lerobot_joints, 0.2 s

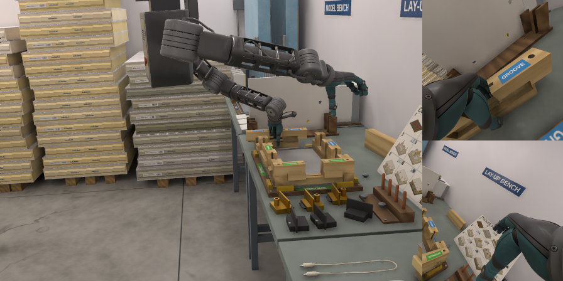R joints 66 108 -81 112 138 -19 -52, 479 -502 362, 40 14 -91, 86 30 42, 96, tips 15 -12 123, 21 106 124, 4 106 125, -13 107 122. L joints 41 22 -73 78 18 -101 129, 509 178 31, 0 1 -100, -26 -96 -1, 46, tips 15 -17 124, 24 -78 125, 6 -78 125, -10 -41 66. Torso joints 500. Base. Camera -177 -1660 657, 18 94 -30, 98 -21 -6
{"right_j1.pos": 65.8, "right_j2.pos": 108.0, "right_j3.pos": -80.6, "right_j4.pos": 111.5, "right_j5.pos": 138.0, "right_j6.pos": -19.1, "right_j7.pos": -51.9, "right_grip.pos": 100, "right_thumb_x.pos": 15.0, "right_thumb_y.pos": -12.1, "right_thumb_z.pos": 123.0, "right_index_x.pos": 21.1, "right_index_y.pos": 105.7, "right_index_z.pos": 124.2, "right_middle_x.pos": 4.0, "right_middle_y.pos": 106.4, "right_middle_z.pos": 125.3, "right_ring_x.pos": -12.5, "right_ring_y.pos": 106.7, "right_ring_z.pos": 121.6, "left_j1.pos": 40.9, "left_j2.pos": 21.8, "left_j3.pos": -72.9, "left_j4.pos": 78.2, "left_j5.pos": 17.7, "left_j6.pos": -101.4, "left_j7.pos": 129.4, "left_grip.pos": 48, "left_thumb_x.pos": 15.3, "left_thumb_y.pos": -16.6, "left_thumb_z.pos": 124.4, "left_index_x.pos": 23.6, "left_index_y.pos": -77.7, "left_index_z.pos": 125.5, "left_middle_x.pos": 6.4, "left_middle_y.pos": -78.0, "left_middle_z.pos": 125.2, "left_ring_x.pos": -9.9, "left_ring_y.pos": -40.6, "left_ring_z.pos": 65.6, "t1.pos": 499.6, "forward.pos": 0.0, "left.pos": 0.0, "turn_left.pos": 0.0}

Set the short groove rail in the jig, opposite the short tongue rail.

{"right_j1.pos": 65.9, "right_j2.pos": 108.0, "right_j3.pos": -80.6, "right_j4.pos": 111.5, "right_j5.pos": 138.0, "right_j6.pos": -19.1, "right_j7.pos": -52.0, "right_grip.pos": 100, "right_thumb_x.pos": 14.9, "right_thumb_y.pos": -12.0, "right_thumb_z.pos": 123.1, "right_index_x.pos": 21.1, "right_index_y.pos": 105.6, "right_index_z.pos": 124.2, "right_middle_x.pos": 3.9, "right_middle_y.pos": 106.3, "right_middle_z.pos": 125.3, "right_ring_x.pos": -12.6, "right_ring_y.pos": 106.7, "right_ring_z.pos": 121.6, "left_j1.pos": 40.8, "left_j2.pos": 21.6, "left_j3.pos": -72.9, "left_j4.pos": 77.8, "left_j5.pos": 17.6, "left_j6.pos": -101.1, "left_j7.pos": 129.4, "left_grip.pos": 35, "left_thumb_x.pos": 16.3, "left_thumb_y.pos": -28.6, "left_thumb_z.pos": 122.4, "left_index_x.pos": 23.6, "left_index_y.pos": -70.7, "left_index_z.pos": 124.5, "left_middle_x.pos": 6.4, "left_middle_y.pos": -71.0, "left_middle_z.pos": 124.2, "left_ring_x.pos": -9.9, "left_ring_y.pos": -40.1, "left_ring_z.pos": 64.9, "t1.pos": 499.7, "forward.pos": 0.0, "left.pos": 0.0, "turn_left.pos": 0.0}
